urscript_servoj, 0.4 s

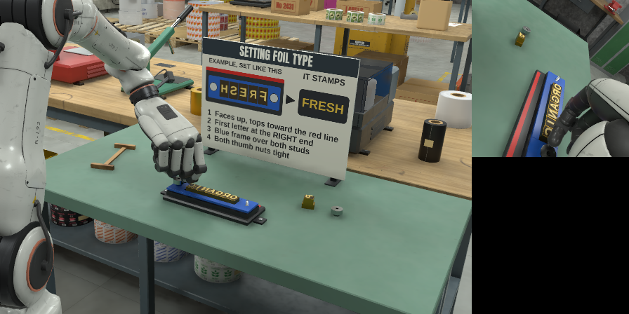R joints -11 18 98 -63 102 97, 563 -32 41, 1 0 -100, -32 -95 -1, 6, tips 25 47 154, 26 86 156, 9 62 96, -14 58 85, -31 57 77. Torso joints 413. Base. Camera -450 -522 553, 88 31 -37, 35 -94 4
servoj([-0.1895, 0.3111, 1.7148, -1.1050, 1.7793, 1.6947])
rq_move(243)
set_thumb([0.025, 0.047, 0.154])
set_index([0.026, 0.086, 0.156])
set_middle([0.009, 0.062, 0.096])
set_ring([-0.014, 0.058, 0.085])
set_little([-0.031, 0.057, 0.077])
set_torso([0.413])
set_base([0.000, 0.000, 0.0000])

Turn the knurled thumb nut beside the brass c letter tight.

servoj([-0.0582, 0.5673, 1.3477, -1.0415, 2.3410, 1.9837])
rq_move(255)
set_thumb([0.025, 0.053, 0.152])
set_index([0.027, 0.078, 0.153])
set_middle([0.009, 0.064, 0.091])
set_ring([-0.014, 0.059, 0.082])
set_little([-0.030, 0.058, 0.075])
set_base([0.000, 0.000, 0.0007])
